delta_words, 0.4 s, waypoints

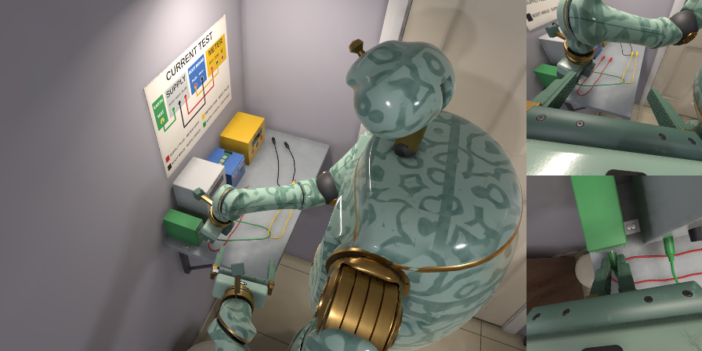R -166 942 667, -39 90 18, 38 -1 92, 11. L -42 803 498, 9 32 94, 96 22 -17, 110. Base. Camera 993, 0 72 69, 100 0 0

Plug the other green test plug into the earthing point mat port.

R left 11 up 1 away 5 tipleft 1 close 11 L left 1 tipaway 0 B500500500
